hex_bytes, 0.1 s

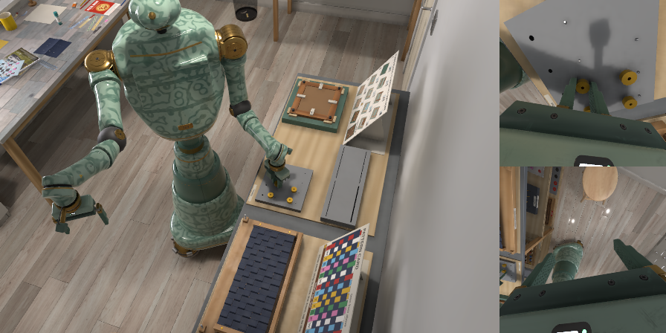R -576 1108 660, 1 100 1, -97 1 -24, 110. L 33 1464 1052, 0 100 0, 62 0 -79, 24. Base. Camera 1510, -5 79 62, 100 6 0

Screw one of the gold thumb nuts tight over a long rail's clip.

8008008008008008000007FF8007C2800800800DD2800800800
